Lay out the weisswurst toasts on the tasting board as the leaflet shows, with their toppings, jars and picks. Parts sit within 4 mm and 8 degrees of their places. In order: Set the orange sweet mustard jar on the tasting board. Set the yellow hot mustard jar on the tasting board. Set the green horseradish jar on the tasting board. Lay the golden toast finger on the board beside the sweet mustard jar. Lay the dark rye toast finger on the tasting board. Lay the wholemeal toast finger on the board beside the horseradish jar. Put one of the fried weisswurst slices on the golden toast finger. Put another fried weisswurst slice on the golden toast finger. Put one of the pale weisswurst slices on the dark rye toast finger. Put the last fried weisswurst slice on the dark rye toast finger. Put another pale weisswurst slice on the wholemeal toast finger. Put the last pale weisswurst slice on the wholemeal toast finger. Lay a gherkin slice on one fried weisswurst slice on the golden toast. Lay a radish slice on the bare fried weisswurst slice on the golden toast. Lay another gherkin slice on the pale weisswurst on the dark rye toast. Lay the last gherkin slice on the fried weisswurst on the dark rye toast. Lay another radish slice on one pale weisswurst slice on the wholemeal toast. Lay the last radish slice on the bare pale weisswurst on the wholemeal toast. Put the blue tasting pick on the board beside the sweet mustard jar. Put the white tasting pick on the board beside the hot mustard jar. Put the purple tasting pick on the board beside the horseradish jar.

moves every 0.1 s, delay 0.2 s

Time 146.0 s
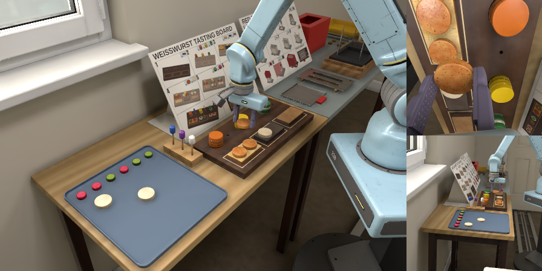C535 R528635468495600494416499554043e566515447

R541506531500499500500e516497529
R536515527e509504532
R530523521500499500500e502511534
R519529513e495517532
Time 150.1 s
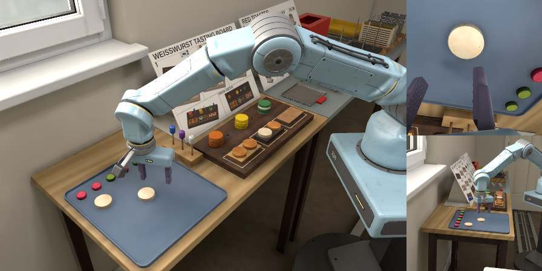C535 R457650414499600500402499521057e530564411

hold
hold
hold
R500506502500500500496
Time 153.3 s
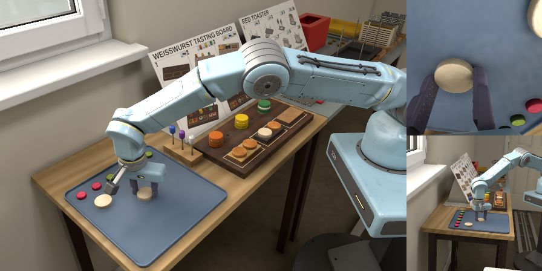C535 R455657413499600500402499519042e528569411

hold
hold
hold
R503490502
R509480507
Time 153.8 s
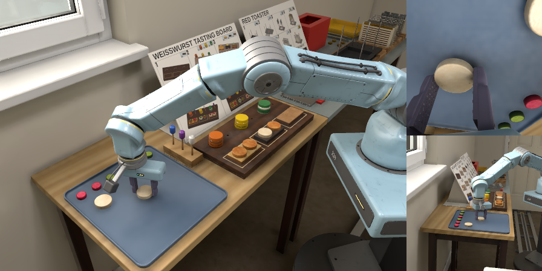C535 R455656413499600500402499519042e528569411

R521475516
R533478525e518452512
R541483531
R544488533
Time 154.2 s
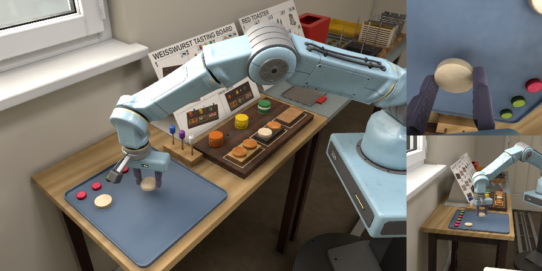C535 R461649418499600500402499519042e534554413

R544492533
R545493535
R544495534
R545495535
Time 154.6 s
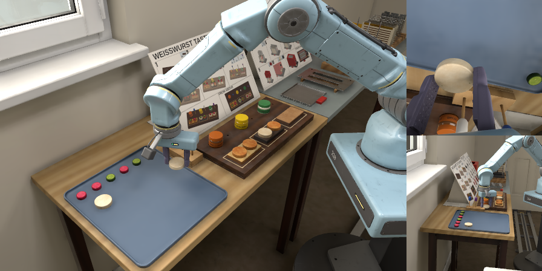C535 R480643432499600500402499519042e542537421

R544496535
R544497535
R544497535
R544497535
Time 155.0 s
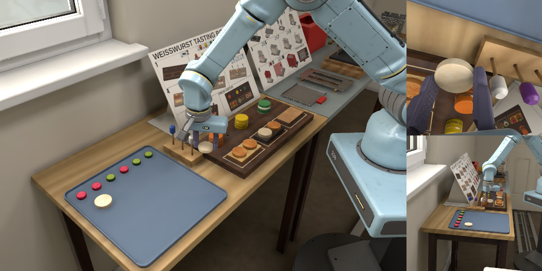C535 R499642447499600500402499519042e550527430

R543497535
R544497536
R543498535
R543498535
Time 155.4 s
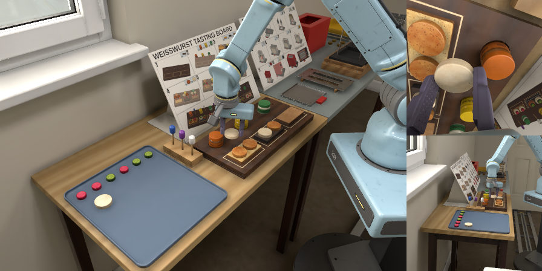C535 R519641462499600500402499519042e558520442

R543499535
R543499535
R543501535
R543503535
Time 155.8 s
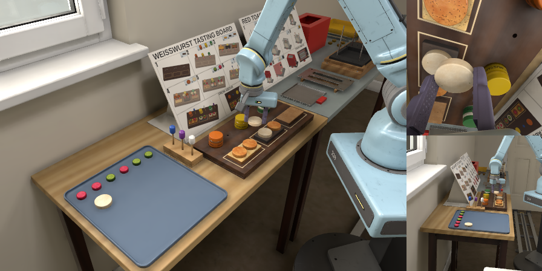C535 R538640477499600500402499519042e567516455

R541506535
R538510533
R530516525
R522520518
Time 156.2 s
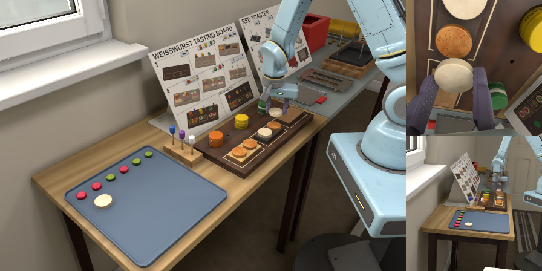C535 R556642492499600500402499519042e576516470

R511519509
R504514504
R500507501
R500503500
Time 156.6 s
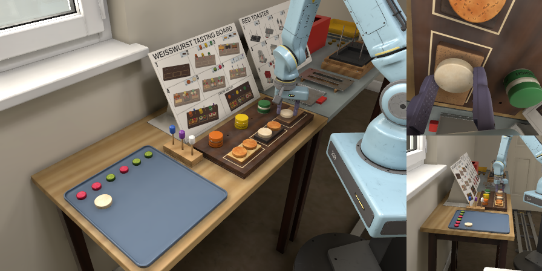C535 R564650499500600500402499519042e577521480

hold
hold
R500500500500500500515
hold
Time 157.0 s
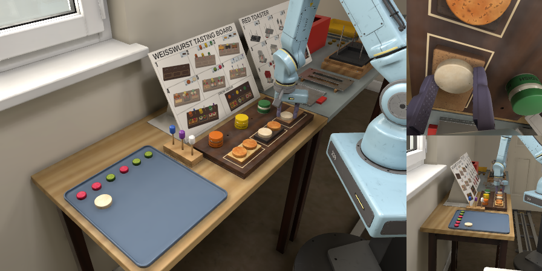C535 R564651499500600500402500519042e576521480

hold
hold
R500498500
R498490499
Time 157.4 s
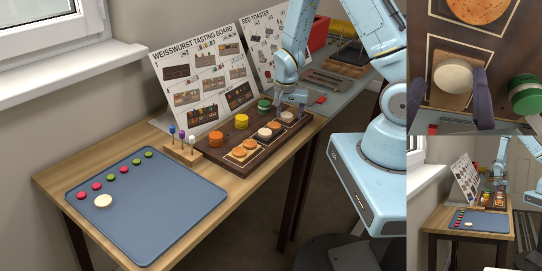C535 R564651499500600500402499519058e576521480

R495480497500501500500
R487474489500503501500e508481475
R478473480499505502500
R470478471499507502500
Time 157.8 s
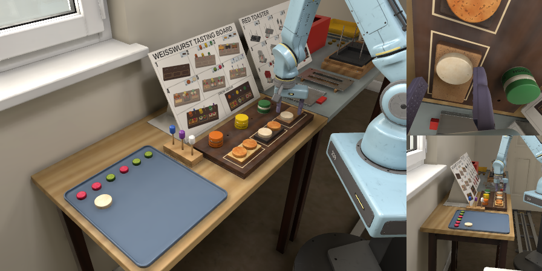C535 R561644497499600500402499521058e578516473

R465485467499509502500
R462491465499509502500
R460494465498509503500
R460497465498509503500
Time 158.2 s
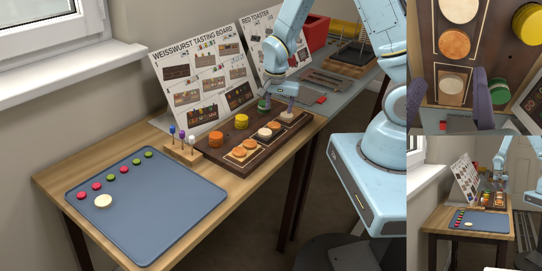C535 R547636483496600499406496533058e575512459

R459498466498509502500
R458499465498509502500
R459501467498509502500
R459502468498508502500
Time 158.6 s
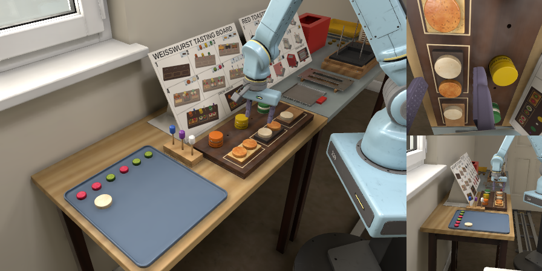C535 R529635468492600497411494546058e567514447

R458502468498508503500
R456502468498508503500
R457502469498508502500
R457503470498509502500
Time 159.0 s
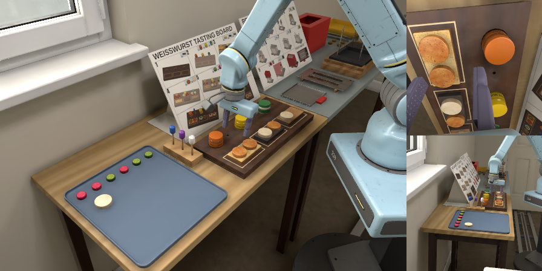C535 R510636454488599495418493557058e559519437

R456503470498509502500
R455503471498508502500
R455504471498508502500
R455504473497509503500
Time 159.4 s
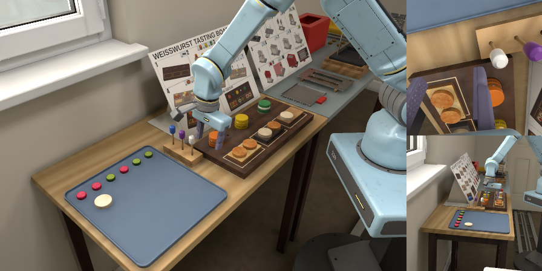C535 R491637441486599494427493568058e551526426

R455504473497509503500
R454505474497509502500e481527485
R454506474498509502500
R453507476497509502500
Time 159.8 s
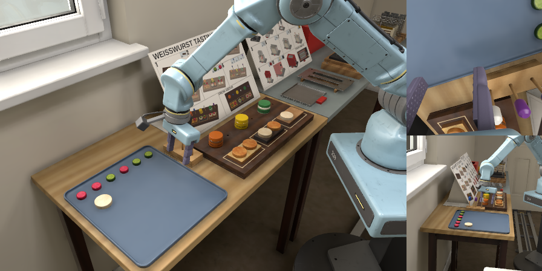C535 R472639429482598492437494577058e542537417

R454508476497509502500
R453509478497509503500
R453511479497509503500
R458513483497508502500
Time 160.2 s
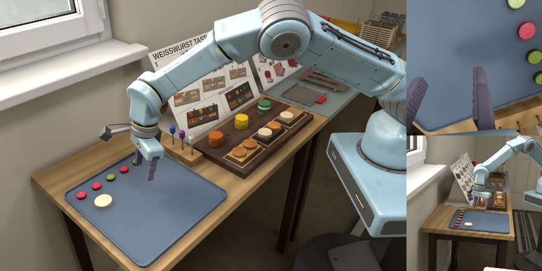C535 R451642419478597491448496586058e534554411

R463515486497507502500
R469516490498506502500
R477518493498504501500
R486516497499502501500
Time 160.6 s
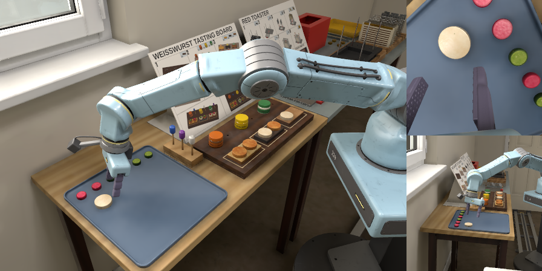C535 R435648412475596490458499591058e526576412

R494508500
hold
R500500501
hold
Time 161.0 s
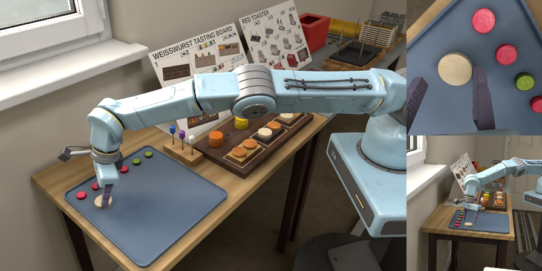C535 R432652411474596489460500592058e525585414

R500503500500500500496
R500509500
R499513500
R498512498
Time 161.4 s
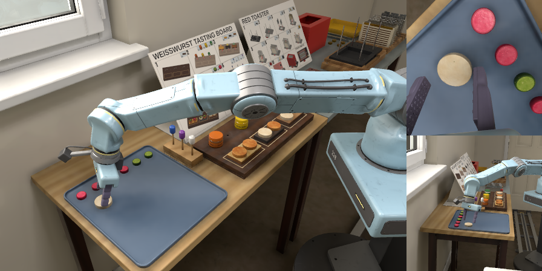C535 R432654411474596489460500592054e524586414

R499508498
R500504499
hold
hold
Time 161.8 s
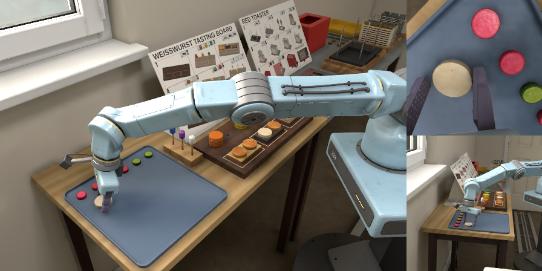C535 R432657410474596489460500592054e524589414

R499500500500500500492
hold
hold
hold
hold
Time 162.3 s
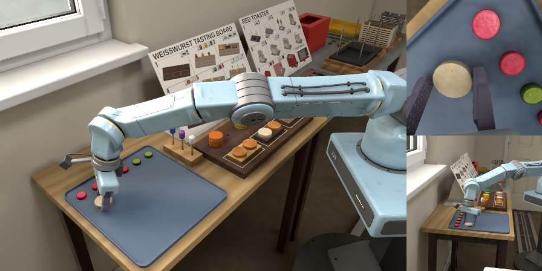C535 R431658410474596489460500592045e524590415

hold
hold
R500500500500500500497
hold
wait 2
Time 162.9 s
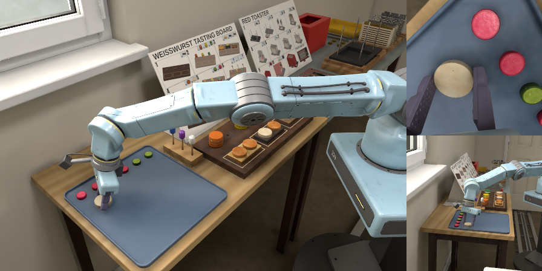C535 R431657410474596489460500592043e524590415

hold
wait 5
R500498500
R500496500
R500495499
